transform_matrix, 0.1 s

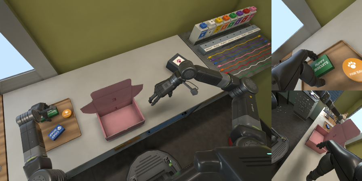R 410 -138 156, -1 -1 -100, 6 100 -1, 96, tips 15 -12 123, 24 104 125, 6 106 125, -10 40 66, -21 39 60. L 675 478 27, 0 0 -100, -100 -8 0, 75, tips 15 -2 125, 24 -92 126, 6 -92 125, -10 -40 66, -21 -39 60. Base. Camera 180 170 859, 42 -26 -87, -46 -89 4
right matrix: -0.998 0.064 -0.008 0.410 0.064 0.998 -0.005 -0.138 0.007 -0.006 -1.000 0.156; gripper: 0.096; thumb: 0.015 -0.012 0.123; index: 0.024 0.104 0.125; middle: 0.006 0.106 0.125; ring: -0.010 0.040 0.066; little: -0.021 0.039 0.060
left matrix: 0.075 -0.997 0.004 0.675 -0.997 -0.075 0.001 0.478 0.000 -0.004 -1.000 0.027; gripper: 0.075; thumb: 0.015 -0.002 0.125; index: 0.024 -0.092 0.126; middle: 0.006 -0.092 0.125; ring: -0.010 -0.040 0.066; little: -0.021 -0.039 0.060
base: 0.000 0.000 0.000

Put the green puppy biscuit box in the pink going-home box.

right matrix: -0.998 0.064 -0.008 0.410 0.064 0.998 -0.006 -0.138 0.008 -0.007 -1.000 0.156; index: 0.024 0.106 0.124; middle: 0.006 0.105 0.125
left matrix: 0.076 -0.997 0.003 0.674 -0.997 -0.076 0.000 0.478 0.000 -0.003 -1.000 0.027; gripper: 0.073; thumb: 0.015 -0.004 0.125; middle: 0.006 -0.089 0.125; little: -0.021 -0.038 0.059
